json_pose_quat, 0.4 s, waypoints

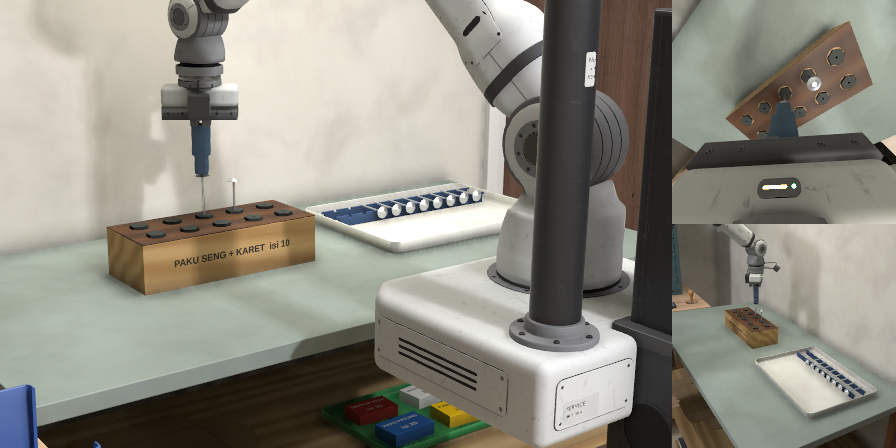R 644 148 154, 1 0 -100, -53 -84 -1, 0. Base. Camera -813 948 506, 78 -56 -26, -58 -81 0
{"arm": {"position": [0.644, 0.148, 0.154], "rotation": [0.002, -0.960, 0.278, -0.006], "gripper": 0.000}, "base": [0.000, 0.000, 0.000]}

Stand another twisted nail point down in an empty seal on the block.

{"arm": {"position": [0.644, 0.148, 0.124], "rotation": [-0.002, -0.960, 0.279, 0.002]}}
